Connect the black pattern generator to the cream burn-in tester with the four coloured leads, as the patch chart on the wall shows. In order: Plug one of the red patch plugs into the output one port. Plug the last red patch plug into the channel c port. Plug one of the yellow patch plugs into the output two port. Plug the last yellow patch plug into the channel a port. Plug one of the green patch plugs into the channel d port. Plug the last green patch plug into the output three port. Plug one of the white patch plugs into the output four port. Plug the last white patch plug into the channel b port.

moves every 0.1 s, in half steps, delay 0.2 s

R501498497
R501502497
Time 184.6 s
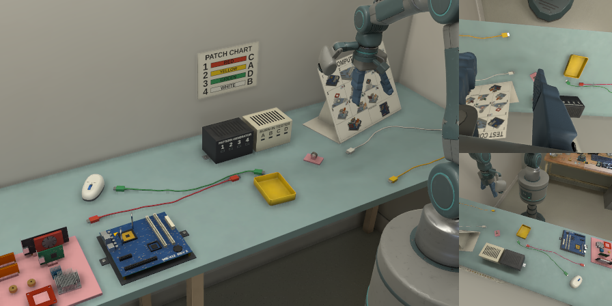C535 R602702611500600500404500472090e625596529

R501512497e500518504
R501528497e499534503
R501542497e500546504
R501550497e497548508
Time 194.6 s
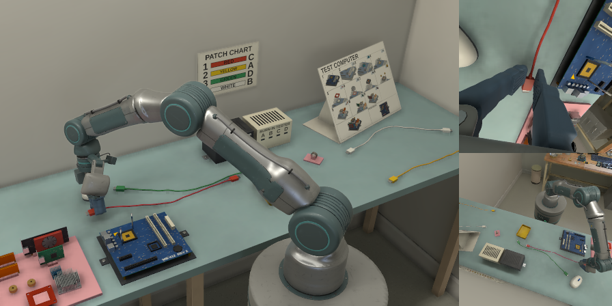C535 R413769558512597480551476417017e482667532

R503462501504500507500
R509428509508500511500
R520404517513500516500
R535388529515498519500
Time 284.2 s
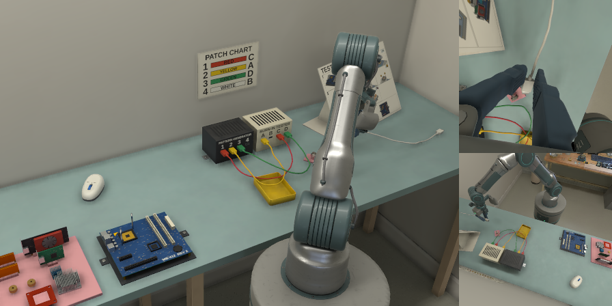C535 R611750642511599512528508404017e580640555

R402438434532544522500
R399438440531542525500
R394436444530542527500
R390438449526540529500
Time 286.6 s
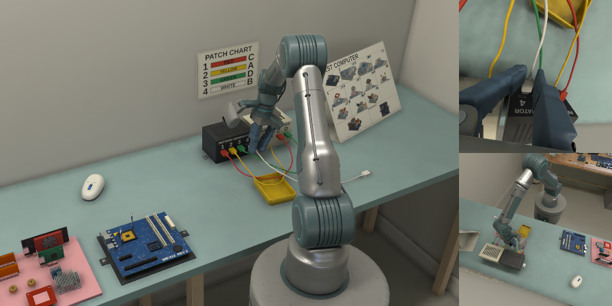C535 R527766635482598492415480452017e550647564

R499498498
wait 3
R498498505500502500500
R497500511
R495500512
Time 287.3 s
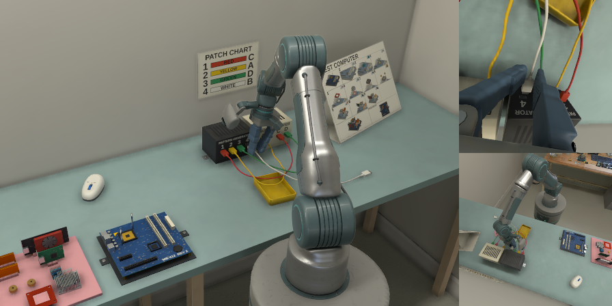C535 R527766635482598492415480452017e550648564

R495498507
R496498505
R497500504
R496500505
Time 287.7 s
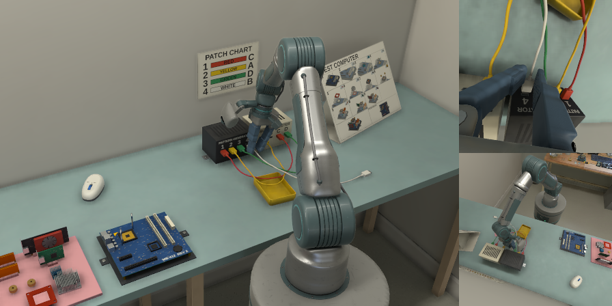C535 R526767638482598492414480453017e550649566

R496500505
hold
hold
hold
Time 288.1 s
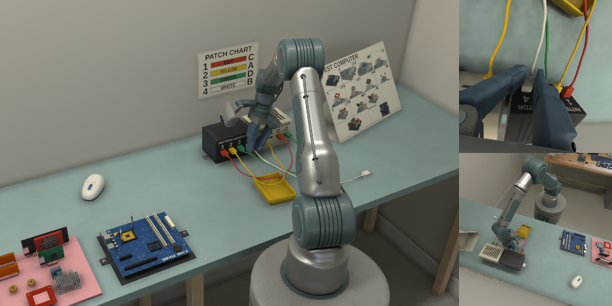C535 R526767639482598492414480453017e550650566

R497500504504500503500
R497500506509500504500
R493500508
R492498511504500503500
R491498514
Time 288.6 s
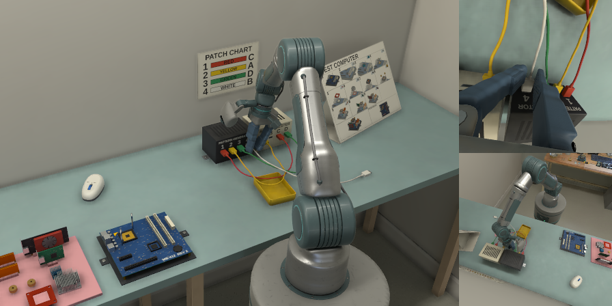C535 R525767639480598495415480452017e550649566

R492498511
R491498514
hold
hold
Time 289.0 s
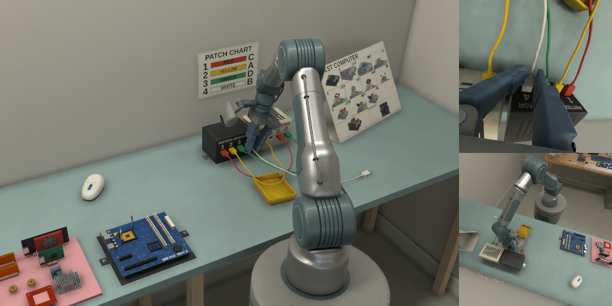C535 R525767640480598495415480452017e550651567

R497498506
R500498500
hold
R501498497
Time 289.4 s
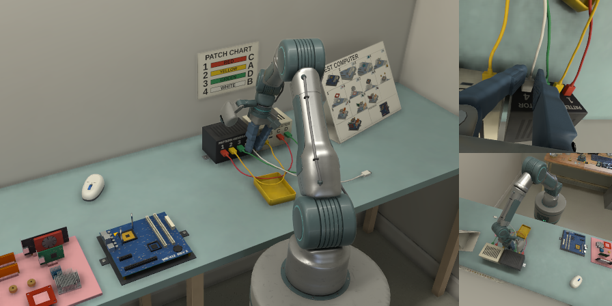C535 R525767640479598495415480452017e550650566

hold
hold
R499496498500502500510
hold
hold
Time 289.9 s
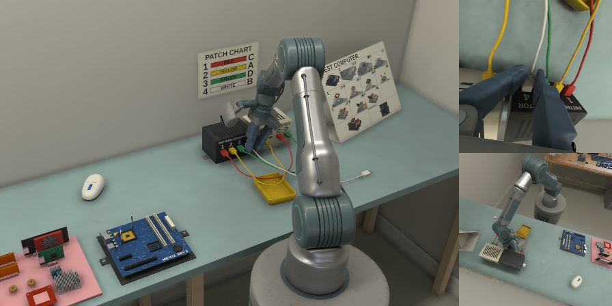C535 R525767640479598496415480452017e550649566

hold
hold
R503494496
R503488494
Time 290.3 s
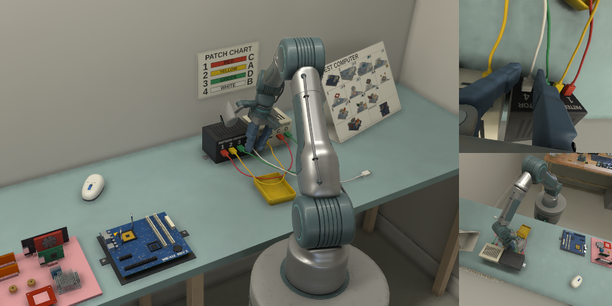C535 R525767640479598496415480452027e550649566

R504472491
R508456489502502499504
R522448491509510500500
R543446491515522499508
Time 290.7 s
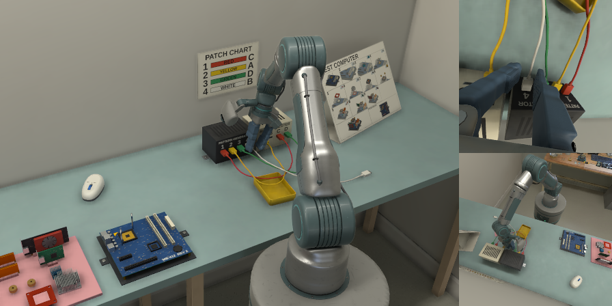C535 R525763639479598496414480452027e551646563

R570442488520536499500
R588444483522546500504
R605454481521550501500
R613468479519550501500
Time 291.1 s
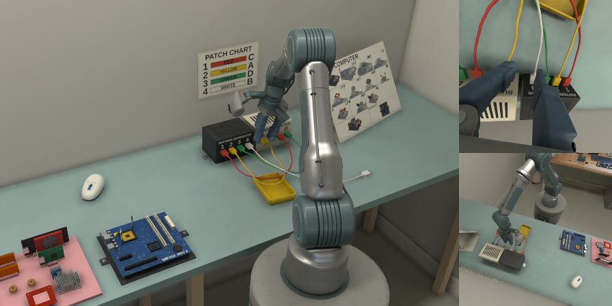C535 R534754638480598508408484464036e555638554

R618480479514550502500
R617488478510550502503
R616492476505548502500
R617498473502546504500
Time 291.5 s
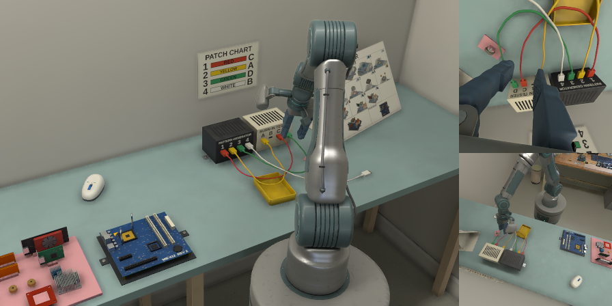C535 R557747634484595528401485496040e564629540

R617500473497546508500
R617506473494548510500
R615514474490548512500
R612526473489548513500
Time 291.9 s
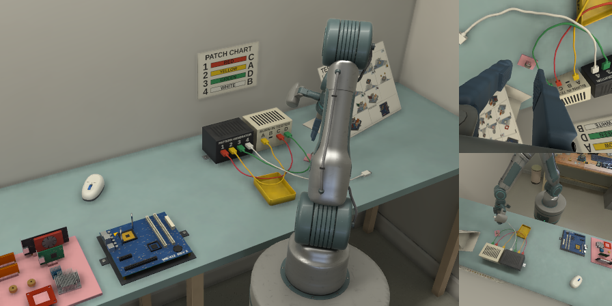C535 R581746629491594534406480529043e571626535

R602542476486548516500
R589556476484548517500
R571564481483544515500
R554562483487538514500
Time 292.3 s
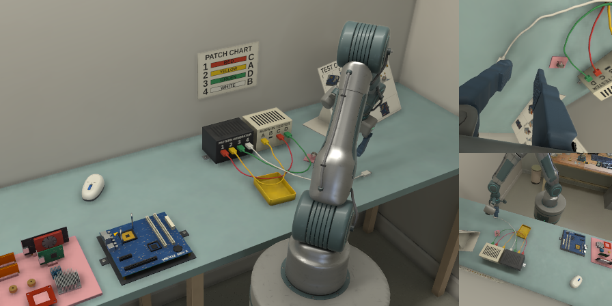C535 R607753624491596528428474564043e584632541

R535548489489528510500
R520530490494518505500
R507512496
hold
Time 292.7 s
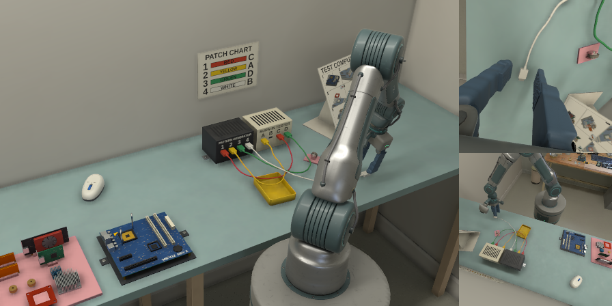C535 R617765621488597522447475581043e591637546

R499498498500500500500
hold
hold
R496508500500498500495
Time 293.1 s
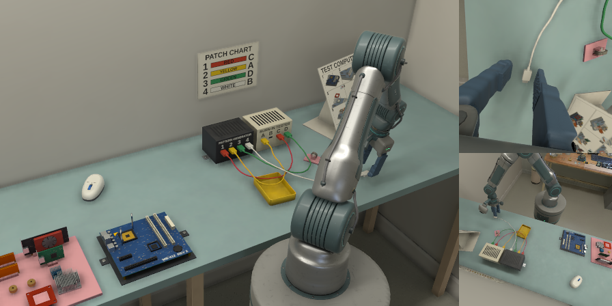C535 R618766621488597521450475583043e592639547

R494520501499498498486
R493532504
R493536504
R494534501
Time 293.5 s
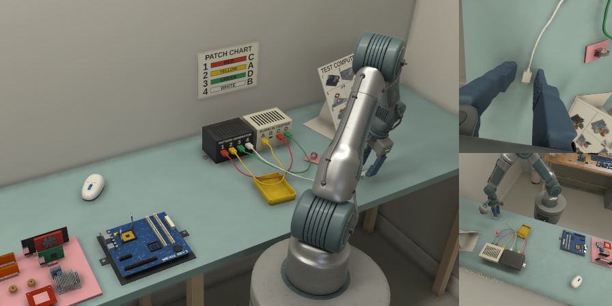C535 R617770622488597521450476583029e593641550

R497526499
R499516498
R499510498500500500497
R497506499500500500472
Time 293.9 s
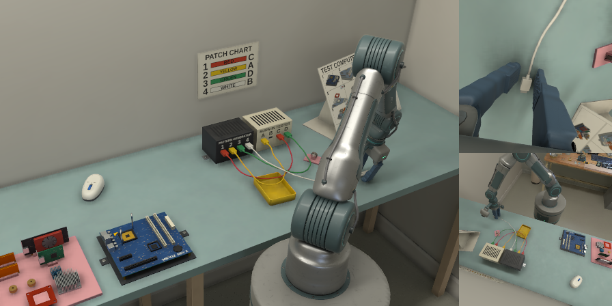C535 R616776622488597521450476583029e594643552

hold
hold
R497504499
R497502499
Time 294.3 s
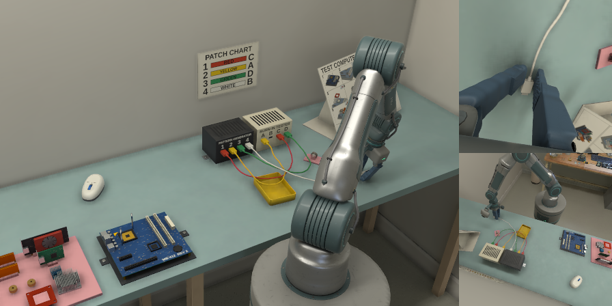C535 R617777622488597520450477583017e594644553

R497492499
R497480499
R499464498
R498456496
R498470496
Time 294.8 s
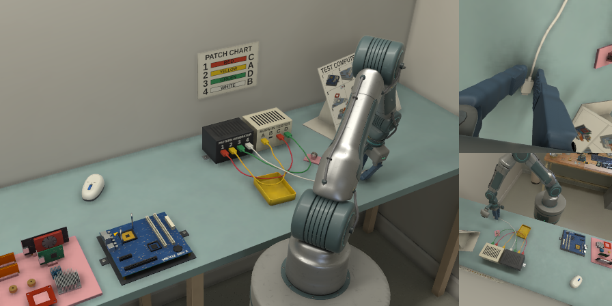C535 R616775623488597520450476583017e594642552

R499486498
hold
hold
hold
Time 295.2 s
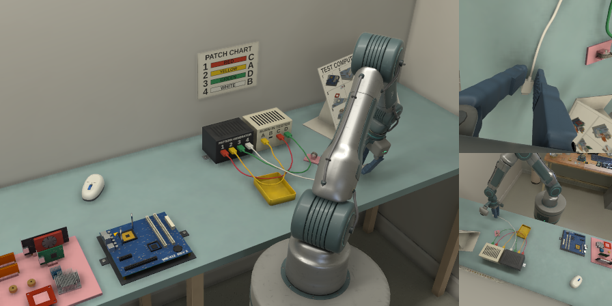C535 R616770623488597520450476583017e593641550

R495484498504492498500
R489468501504484495500
R479440504509474491500
R472416508511464487500
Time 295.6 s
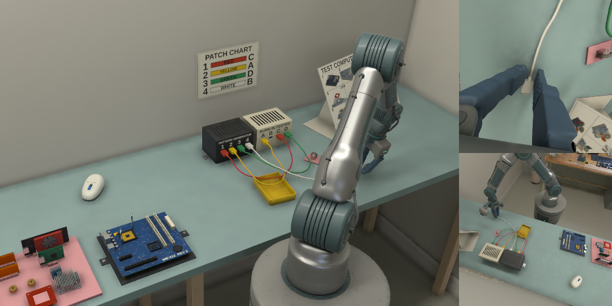C535 R616770623488597521448476582017e592640549

R463402510513454482500
R455400514514450479500
R447408519516448478500
R437420522516450478500
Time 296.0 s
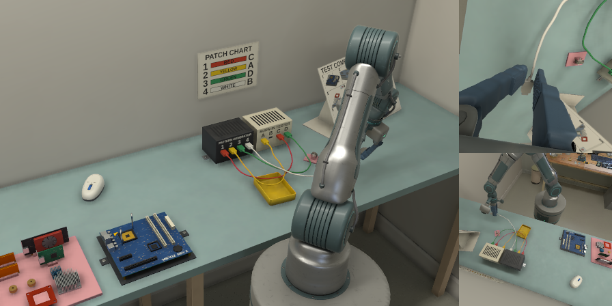C535 R611754624491596525427476565017e585632541

R419444526516450478500
R399464530514450479500
R386484532508448485500
R382496532500446491500
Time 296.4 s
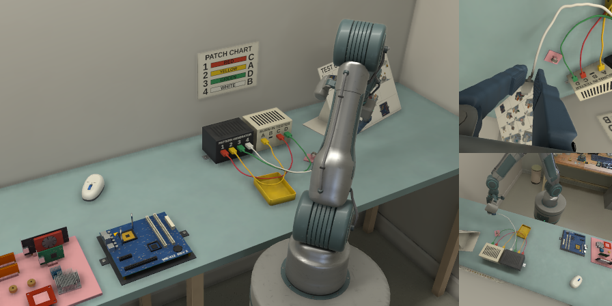C535 R598739629496594534406485532017e575626532

R385510530489446497500
R391522525479446502500
R406538519471448506500
R422554514468452508500
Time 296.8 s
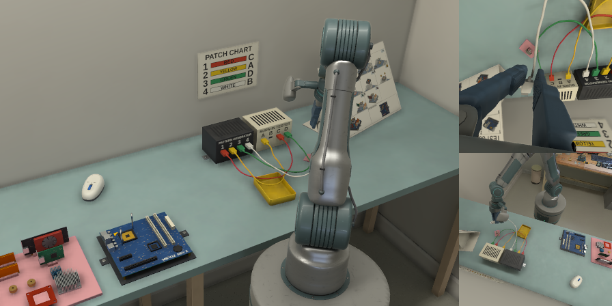C535 R574738636492594532400494494017e568626536

R436570511467456510500
R447580512469462509500
R459578517475472508500
R468568521485482506500
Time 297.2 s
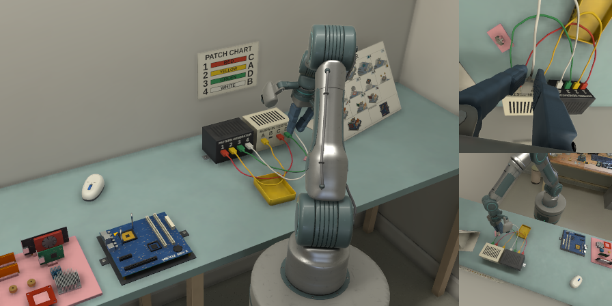C535 R556750640480598502410483459017e564642559

R475552522493492504500
R482538521
R489522514
R496512509
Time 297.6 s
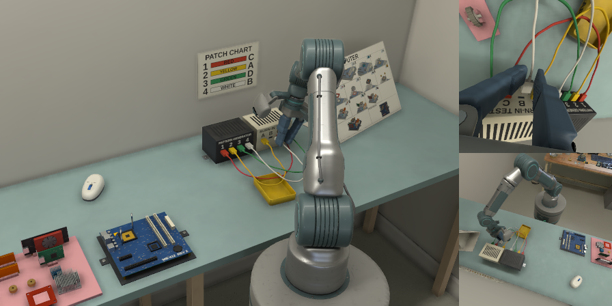C535 R550763644478597489416475452017e563652569

R496504502
R497500499
hold
hold
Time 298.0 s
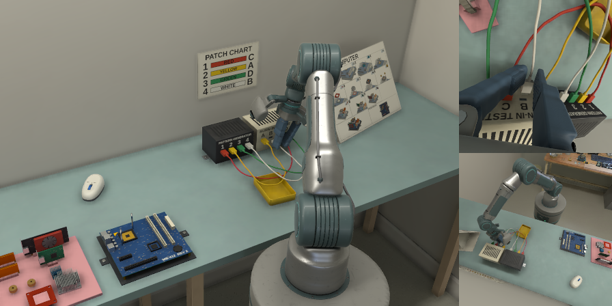C535 R549767646477597489416475452017e562656572

R497494504
R496492509499498503500
R494492510
R497496506
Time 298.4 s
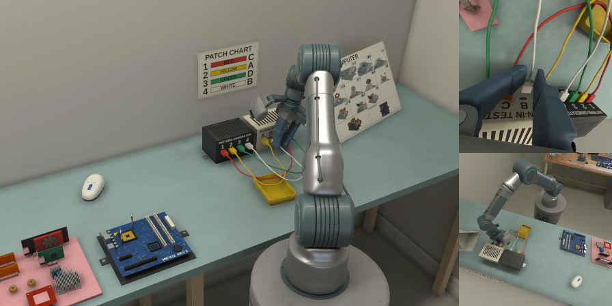C535 R548766648477597489416475451017e562656572

R496498505
R495500503
R495500503
R496500505
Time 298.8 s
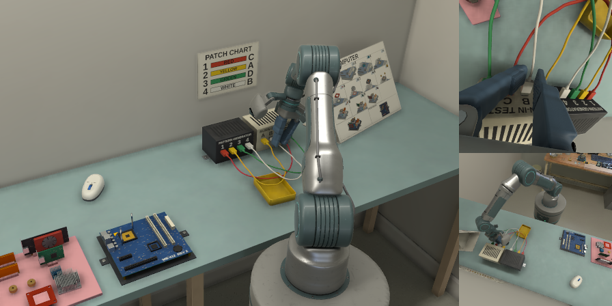C535 R548766649476597489417474451017e562657573

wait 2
R496500502
hold
R496500502502500499510
R497500499500500500505
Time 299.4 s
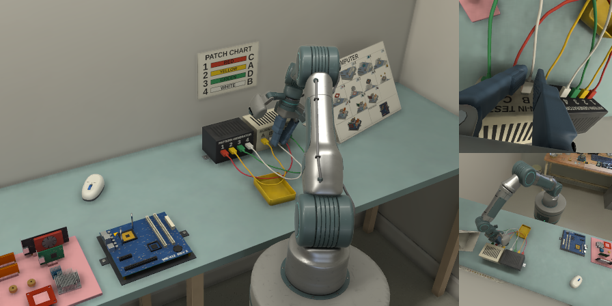C535 R547766650476597489417474451017e562658574

R499498498
hold
R502498499
R500498500502500499500
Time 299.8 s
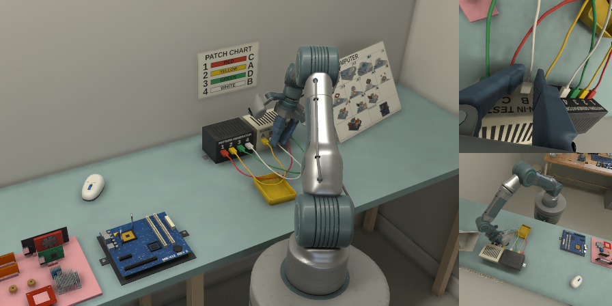C535 R547766649476596489417474452021e562658574

R501498497
R503496494503500496500
R506494490504500491500
R509494486509500482500
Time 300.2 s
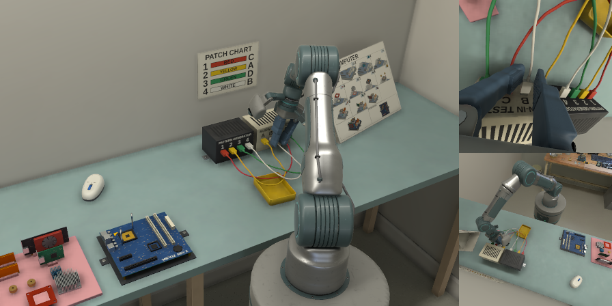C535 R547766649477597490416475451021e562657573

R506496486511502474500
R501496488512502471500
R499496494511502474500
R501496497507500483500
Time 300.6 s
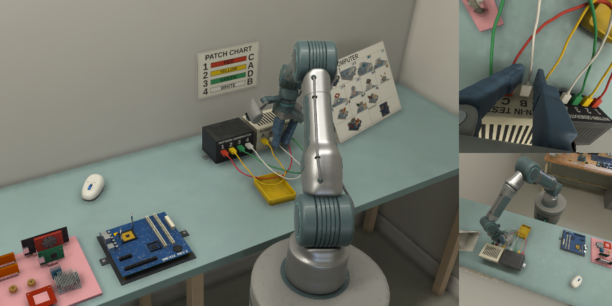C535 R549766647493600497413492451022e558652569

hold
R501498497502500499500
R499498498
hold
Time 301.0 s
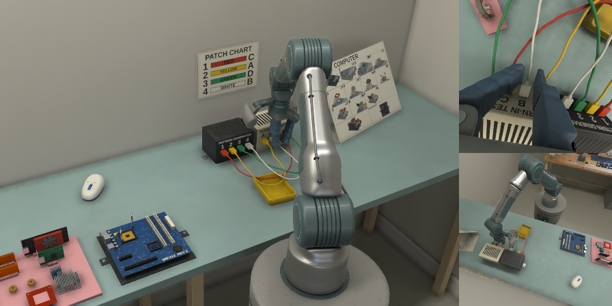C535 R549766647500600500413500451022e555650567

R499498498500500500487
hold
hold
R500498500
